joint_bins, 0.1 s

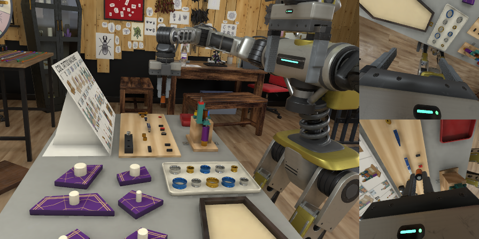R joints 110 65 -106 111 -82 89 -35, 404 -297 145, 0 0 -100, -98 18 0, 17. L joints 131 60 -95 114 123 -110 59, 328 251 319, 0 0 -100, 0 -100 0, 110. Torso joints 400. Base. Camera 728 706 383, -35 -89 -30, -94 35 7

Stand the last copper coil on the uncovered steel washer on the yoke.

131 124 132 139 133 130 144 1 128 128 128 128 128 128 128 255 128 128 128 128
